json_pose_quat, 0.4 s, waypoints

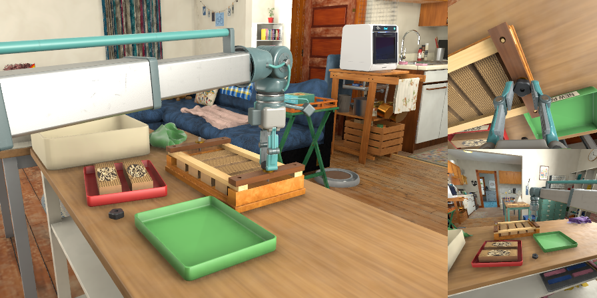R 904 170 902, 0 0 -100, -33 -94 0, 31. Camera 332 -503 1179, 53 80 -27, 83 -55 0
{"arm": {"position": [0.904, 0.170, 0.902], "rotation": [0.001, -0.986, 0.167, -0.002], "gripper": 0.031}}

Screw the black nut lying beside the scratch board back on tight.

{"arm": {"rotation": [0.000, -0.781, 0.625, -0.002], "gripper": 0.026}}
